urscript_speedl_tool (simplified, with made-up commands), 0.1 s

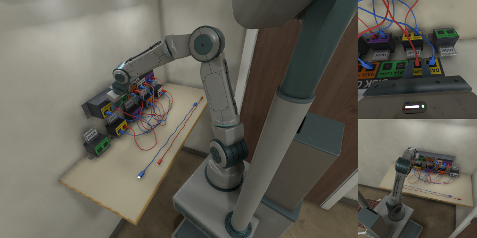R -336 469 705, -46 86 21, -41 0 -91, 20. Base. Camera 676, -3 62 78, 100 4 0

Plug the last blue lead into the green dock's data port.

speedl(in_tool([0.100, 0.016, -0.093, -0.29, -0.01, -0.51]), a=5)
rq_move(209)
set_base([0.000, 0.000, 0.00])
